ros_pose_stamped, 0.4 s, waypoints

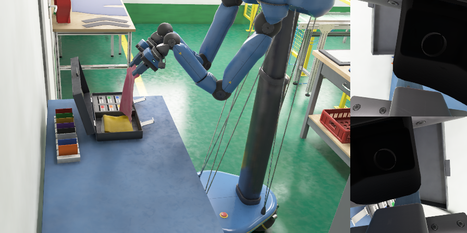R 600 -53 316, 69 12 -72, 72 0 69, 2. L 599 45 316, 69 -7 -72, -72 0 -69, 2. Base. Camera 873 1758 1102, -23 -83 -50, -97 22 8
right_pose: {position: {x: 0.5996, y: -0.0531, z: 0.3165}, orientation: {x: 0.638, y: 0.671, z: 0.304, w: 0.223}}
right_gripper: {position: 0.0022}
left_pose: {position: {x: 0.5991, y: 0.0450, z: 0.3162}, orientation: {x: -0.648, y: 0.663, z: -0.286, w: 0.242}}
left_gripper: {position: 0.0021}
base: {forward: 0.0000, left: 0.0000, turn_left: 0.000}

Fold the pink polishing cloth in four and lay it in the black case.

right_pose: {position: {x: 0.6098, y: -0.0527, z: 0.2823}, orientation: {x: 0.646, y: 0.676, z: 0.288, w: 0.206}}
right_gripper: {position: 0.0002}
left_pose: {position: {x: 0.6096, y: 0.0442, z: 0.2817}, orientation: {x: -0.654, y: 0.671, z: -0.270, w: 0.224}}
left_gripper: {position: 0.0000}
